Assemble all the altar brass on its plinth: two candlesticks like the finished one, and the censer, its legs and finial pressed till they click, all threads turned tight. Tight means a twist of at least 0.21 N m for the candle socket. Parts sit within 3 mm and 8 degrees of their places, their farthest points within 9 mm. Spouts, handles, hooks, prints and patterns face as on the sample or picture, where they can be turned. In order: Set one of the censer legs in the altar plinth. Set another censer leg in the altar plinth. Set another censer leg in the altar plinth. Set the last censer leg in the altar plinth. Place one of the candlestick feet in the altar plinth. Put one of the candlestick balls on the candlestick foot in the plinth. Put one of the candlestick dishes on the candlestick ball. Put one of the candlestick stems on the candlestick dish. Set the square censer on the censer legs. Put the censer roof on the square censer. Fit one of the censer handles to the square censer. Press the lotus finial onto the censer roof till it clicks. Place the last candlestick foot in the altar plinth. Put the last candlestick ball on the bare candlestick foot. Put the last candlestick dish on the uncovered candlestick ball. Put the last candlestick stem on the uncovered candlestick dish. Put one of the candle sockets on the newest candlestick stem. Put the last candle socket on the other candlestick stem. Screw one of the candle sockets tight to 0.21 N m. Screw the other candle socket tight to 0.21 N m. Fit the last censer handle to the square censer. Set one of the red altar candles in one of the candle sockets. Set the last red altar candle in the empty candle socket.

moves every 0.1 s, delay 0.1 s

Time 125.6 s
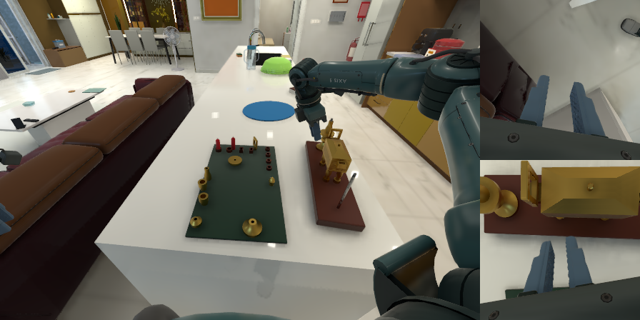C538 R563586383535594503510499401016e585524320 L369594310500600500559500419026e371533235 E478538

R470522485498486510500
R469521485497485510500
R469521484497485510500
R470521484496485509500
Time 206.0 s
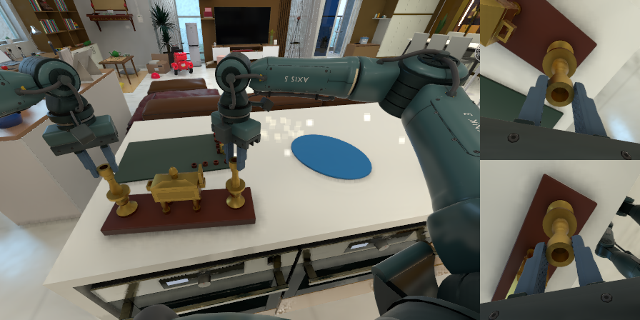C538 R498578341499600499556500417029e571524326 L419576335500600500405500469029e391529265 E478538

R501504500501550499500 L500503500500551500500
R501504500501532499500 L500503500500532500500
R501504500501513499500 L500503500500513500500
hold
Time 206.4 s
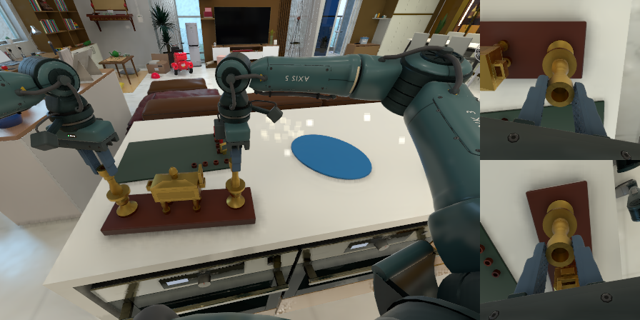C538 R498578341499600499511499401029e571523325 L419577335500600500401500517029e391530265 E478538

hold
R500500500500500500500 L500500500
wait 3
R500500500500500500510 L500500500500500500510
hold
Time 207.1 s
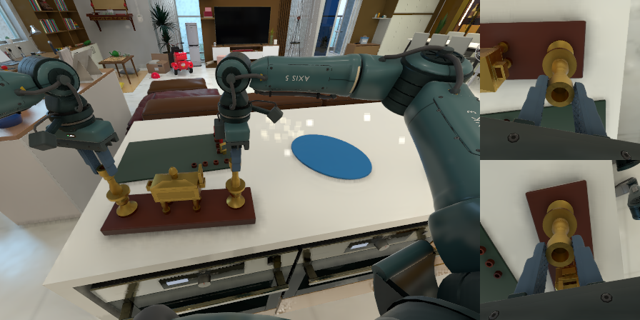C538 R498578341499600499511499401029e571523325 L419576335500600500401500517029e391530265 E478538

hold
hold
hold
hold
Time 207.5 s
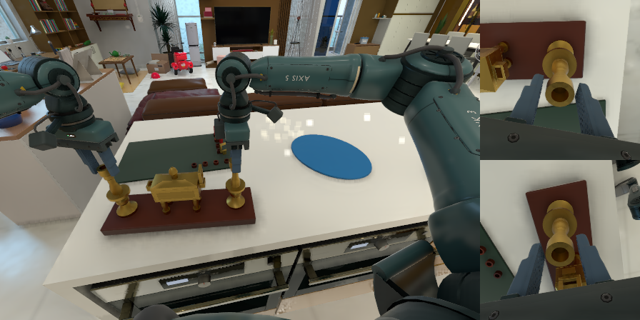C538 R498578341499600499511499401039e571523325 L419576335500600500401500517039e391530265 E478538

R500501500500498500500 L500500500500499500500
R500502500501482499500 L500501500500482500500
R500502500501460499500 L500502500501460500500
R500502500500447499500 L500502500501447500500
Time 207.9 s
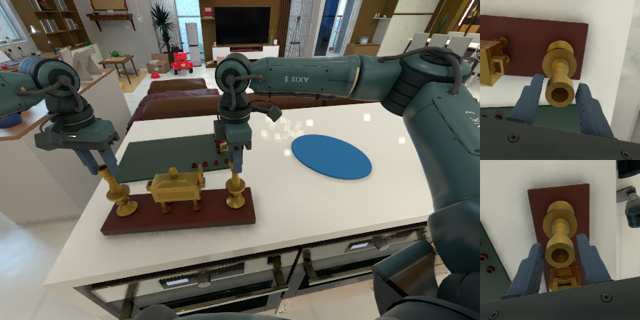C538 R498578341499600500538500407039e571524325 L419577335500600500401500490039e391530265 E478538

R500500500500443500500 L499500500500443500500
R500499500500443500500 L500499501500443500500
R500499500500444499500 L500499501500444500500
R500499500500443499500e499501501 L500500500500443500500e502494500
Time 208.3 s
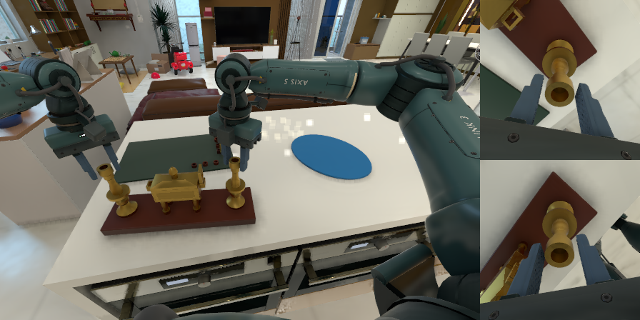C538 R498578341500600499597500475039e571527326 L419577335500600500449500414039e391529265 E478538

R500499500500443500500 L500500500500443500500
R500499500500443500500 L500499500501443500500
R500500500500443499500 L500499500500443500500
R499500500500443499500 L500499500500443500500
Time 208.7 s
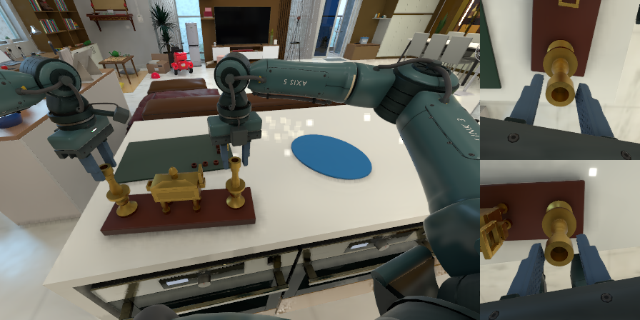C538 R498578341501600500584500554039e571528326 L419576335500600500528500404039e391528265 E478538

R500500500500443500500 L500500500500443500500
R500500500500443500500 L500500500500443500500
R500500500500443499500e499501500 L500500500500443500500e501494499
R500500500500443499500 L500500500501444500500
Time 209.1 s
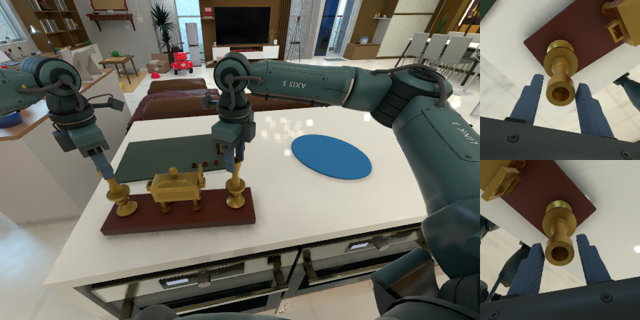C538 R498578341501600500527500596039e570530327 L419576335500600499585500447039e392526265 E478538

R500500500500443499500 L500500500501444501500
R500500500499443499500 L500500500500443500500
R500500500499443500500 L501500500500443500500
R500500500500443500500 L500500500500443500500
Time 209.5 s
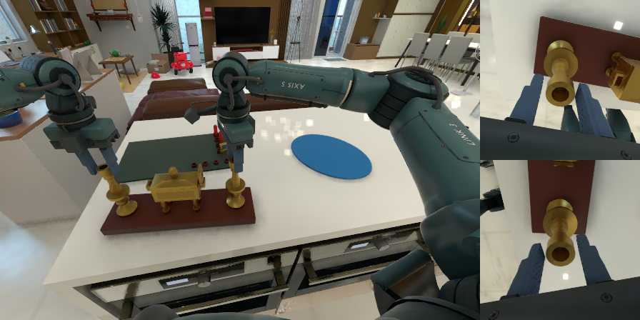C538 R498577341501600500448500585039e570531327 L419576335500600499597500526039e392524265 E478538

R500500500500444500500e501501500 L501500500500443500500
R500500500500444499500 L500500500500443500500
R500500500500443499500 L500501500500444500500e501493498
R500501500500443500500 L500500500500444500500
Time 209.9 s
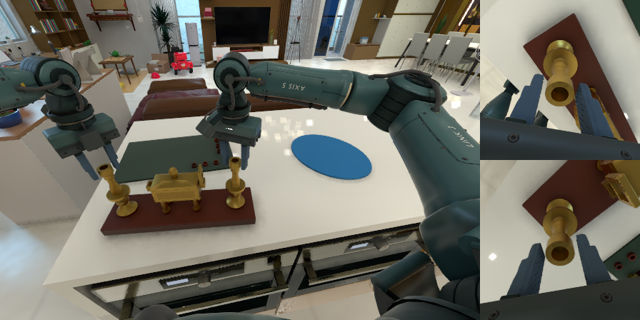C538 R498578341500600501400500509039e570532327 L419576335501600500537500593039e393522265 E478538

R500500500500443500500 L500500500500443500500
R500500500500443499500 L500500500500443500500
R499500500500443499500 L500500500500443500500
R499500500500444500500e500500500 L500500500500444500500
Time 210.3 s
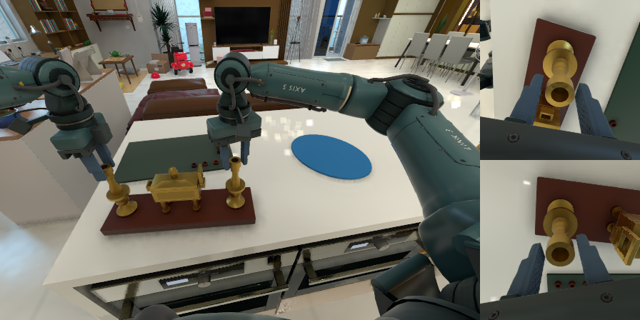C538 R498578341500600501420500441039e570534327 L419576335501600500466500594039e393520264 E478538

R500500500500445500500 L500500500500445501500
R501500500500461500500 L500500500500462501500
L500500500500484500500
R500500500500497500500
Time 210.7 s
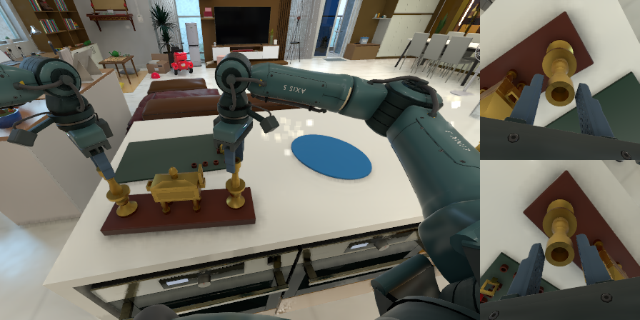C538 R498578341499600500462500407039e571535327 L419576335500600500422500563039e394519264 E478538

R499500500500500499461 L500500500500500500461
L500500500500500500500
R500500500
hold
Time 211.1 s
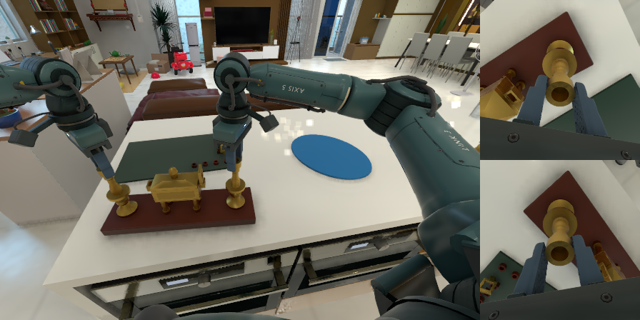C538 R498578341500600500462500407030e570535327 L419576335500600500422500563029e394519264 E478538

hold
hold
R500500500500523501500 L500500500500523500500
R500500500500546501500 L500500500500546500500
R500500500500556501500 L500500500500556500500e499503500
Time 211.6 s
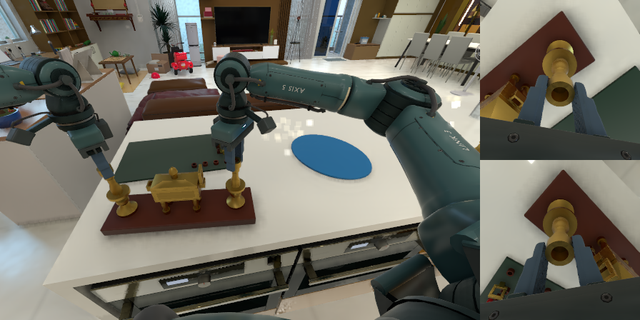C538 R498578341500600500428500431029e570534327 L419577335500600500455500589029e393520264 E478538

R500500500500556501500 L500500500500556499500
R500500499501557501500e502494499 L500500500500557500500
R500500499501558501500 L500500500499557500500
R500500499501557501500 L500500500499556500500
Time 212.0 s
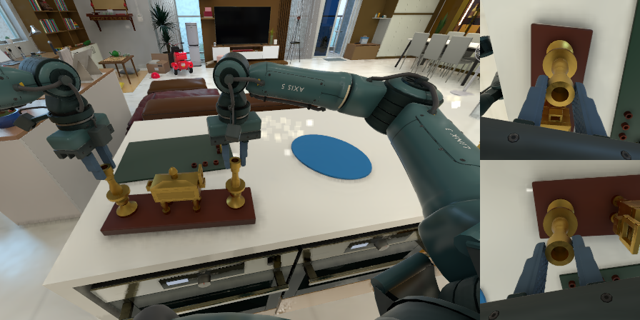C538 R498578341501600500400501496029e570533327 L419577335500600500525500597029e392522264 E478538

R500500499501557501500 L500500500499557500500
R500500499501556501500 L500500500499557500500
R500500499501556501500e501495499 L500500500499557500500
R500500499502557501500 L500500500499557500500
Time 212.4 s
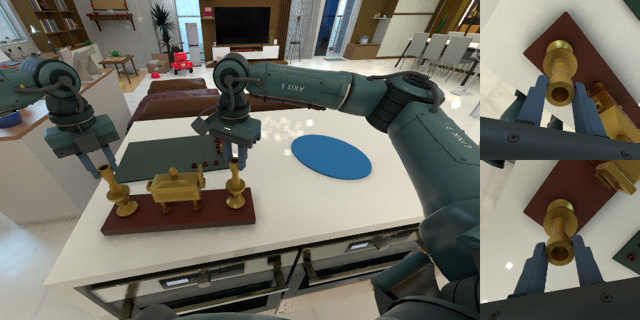C538 R498578341501600499429501571029e570532327 L419577335500600500588500548029e392524264 E478538

R500500499502557500500 L500500500499557501500
R500500500502557500500 L500500500499557501500
R499500500502557500500 L500500500499557501500
R499500500502557500500e500493499 L500500500499557501500
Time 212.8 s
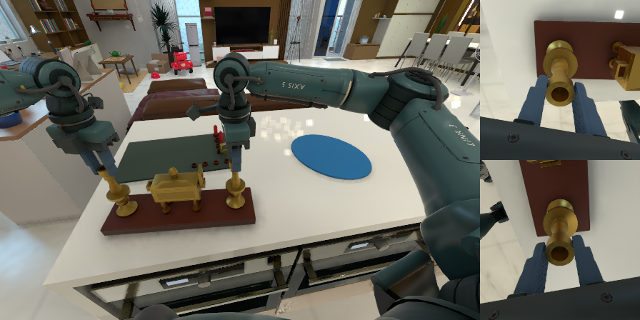C538 R498578341500600498514502599029e570531327 L419577335500600500591500458029e391526265 E478538

R500500500502557500500 L500500500500557501500
R500500500502557500500 L500500500500557501500
R500500500502557500500 L500500500500557501500
R500500500501557499500 L500500500500557501500
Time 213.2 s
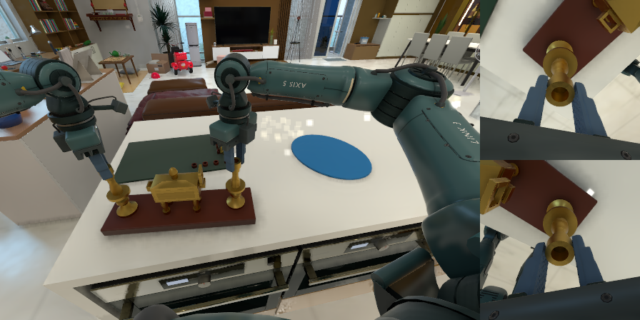C538 R498578341500600498576501565029e571529327 L419577335500600500541500409029e391528265 E478538

R500500501501557499500e498493499 L500500500500557501500
R500500501501557499500 L500500500500557501500e501499501
R500500501501557499500 L500500500500557501500
R500500501501557499500 L500500500500557501500
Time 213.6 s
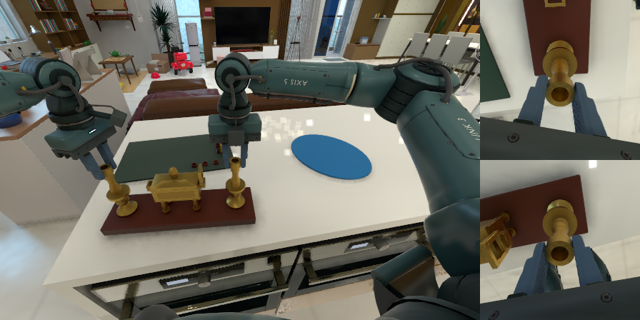C538 R498578341499600499599501488029e571527326 L419577335500600500460500408029e391529265 E478538

R500500501501557499500 L500500500500557501500
R500500501501557499500 L500500500500557501500
R501500501500558499500e500491498 L500500500500557500500
R501500501500557500500 L500500500500557500500
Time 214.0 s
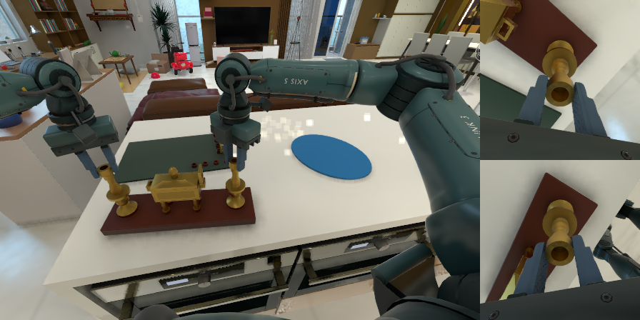C538 R498578341499600499558500418029e571525326 L419577335500600500405500468029e391530265 E478538

R501500501500553500500 L500500500500553500500
R501500500500534500500 L500500500500534500500
hold
R501500500500502499500
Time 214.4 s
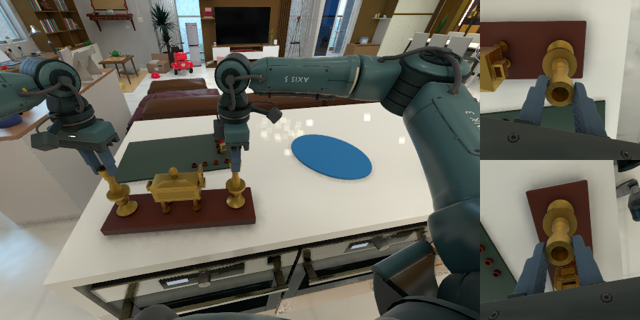C538 R498578341499600500511500401029e571523325 L419577335500600500402500518029e391531265 E478538

hold
R501500500500500500500
hold
R501500500500500499510 L500500500500500500510
R501500500500500500509 L500500500500500500509
